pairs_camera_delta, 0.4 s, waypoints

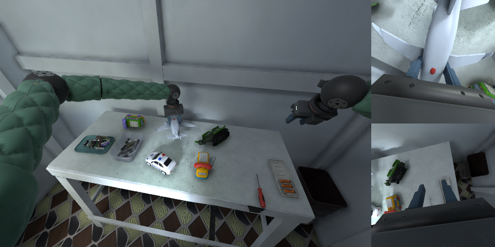R 434 -10 593, 8 35 93, 99 10 -13, 42. L -70 -7 943, 1 77 64, -98 13 -13, 51. Base. Head 9 39. Camera 685, 0 -77 -64

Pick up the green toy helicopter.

R: position x=+0 y=-1 z=-1 | L: position x=-2 y=+23 z=+20 rotation rx=-1.1 ry=-0.6 rz=+0.5 grip=-10 | base forward=+0 left=+0 turn_left=+0.0
